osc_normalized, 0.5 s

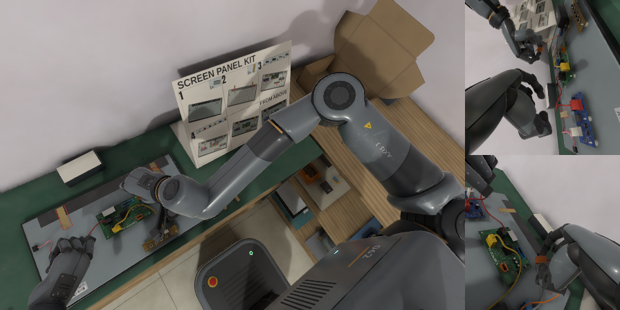R 502 207 84, 12 4 -99, 87 48 13, 2, tips 17 33 107, 25 59 109, 6 45 64, -14 43 56. L 457 403 97, 73 20 -66, -41 89 -19, 12, tips 17 -26 108, 26 -67 109, 6 -43 75, -13 -40 67. Base. Camera 280 196 733, 27 -38 -89, -54 -82 18

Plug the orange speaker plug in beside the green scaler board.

[-0.084, 0.050, -0.012, -0.199, -0.421, 0.309, 1.00, 0.000, 0.000, 0.000, 0.000, 0.000, 0.000, 0.000, 0.000, 0.000, 0.000, 0.000, 0.000, 0.000, 0.000, 0.000, 0.000, 0.000, 0.000, 0.74, 0.000, 0.000, 0.000, 0.000, 0.000, 0.000, 0.000, 0.000, 0.000, 0.000, 0.000, 0.000, 0.000, 0.000, 0.000]
